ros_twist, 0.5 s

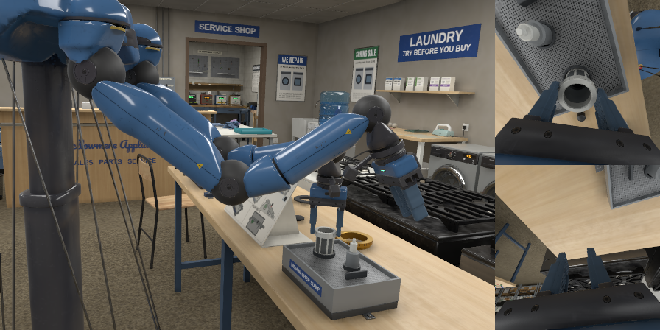R 747 -308 272, 46 -6 -89, -12 98 -13, 32. L 632 -58 139, 0 0 -100, -96 28 0, 58. Base. Camera 354 -1094 510, 5 98 -19, 100 -5 4

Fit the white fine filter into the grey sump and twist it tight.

right_twist: {linear: {x: 0.000, y: 0.000, z: 0.000}, angular: {x: 0.00, y: 0.00, z: 0.00}}
right_gripper: {position: 0.032}
left_twist: {linear: {x: 0.002, y: 0.000, z: -0.076}, angular: {x: 0.00, y: 0.00, z: 0.00}}
left_gripper: {position: 0.051}
cmd_vel: {linear: {x: 0.000, y: 0.000}, angular: {z: 0.000}}
